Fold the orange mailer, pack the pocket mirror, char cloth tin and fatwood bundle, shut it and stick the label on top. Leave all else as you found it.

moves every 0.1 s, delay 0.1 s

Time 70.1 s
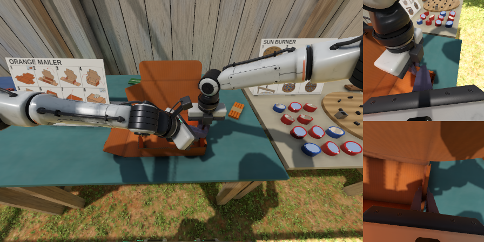C547 R525620337500600500600500502011e582519301 L525601327563569536549500413000e409540296 E500548

L498513500
L497517500e499507499
L496522500e502506500
L495526500e503509500
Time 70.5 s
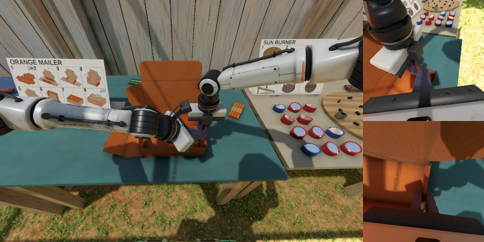C547 R525620338500600500600500502011e582519302 L525603327564567536549500413000e408543296 E500548

L495529500e503512500
L495529500
hold
hold
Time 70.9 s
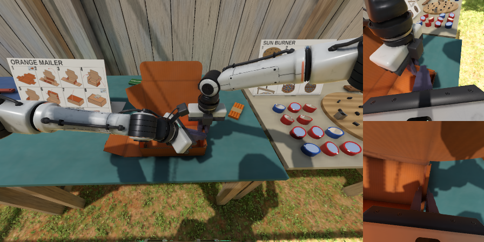C547 R525620338500600501600500502011e582519302 L525605327566565537549500413000e407545295 E500548

hold
L497529500
L497532500
L496532500
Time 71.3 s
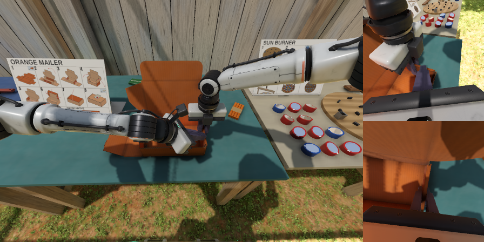C547 R525620338500600501600500502011e582519302 L525605327566565537549500413000e407545295 E500548

hold
hold
hold
R498501500499500500490 L498525500
